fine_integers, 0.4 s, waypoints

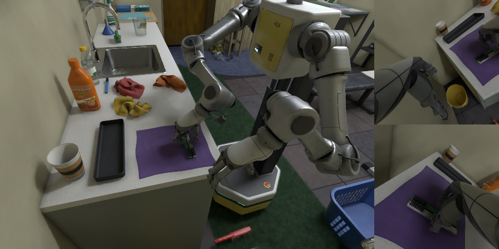R 565 240 932, 0 0 -100, 100 -5 0, 12, tips 16 31 122, 18 71 124, 7 47 76, -11 44 68. L 499 480 1032, 0 0 -100, -100 2 0, 104, tips 9 10 133, 25 -112 135, 6 -113 135, -11 -113 131. Base. Camera 727 755 1505, -23 -72 -66, -96 28 3
56459,24033,93184,-22706,-21696,85,1189,1641,3075,12231,1773,7088,12366,708,4681,7634,-1054,4417,6811,49901,48027,103197,21987,-22423,39,10370,876,995,13308,2486,-11244,13485,646,-11261,13530,-1136,-11327,13128,0,0,0

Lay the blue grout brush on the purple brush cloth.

56499,23944,93657,-22707,-21696,85,1219,1633,3041,12231,1798,7024,12355,709,4685,7964,-1055,4361,7093,49913,48043,103183,21989,-22425,34,10370,876,995,13308,2486,-11244,13485,646,-11261,13530,-1136,-11327,13128,0,-2,0
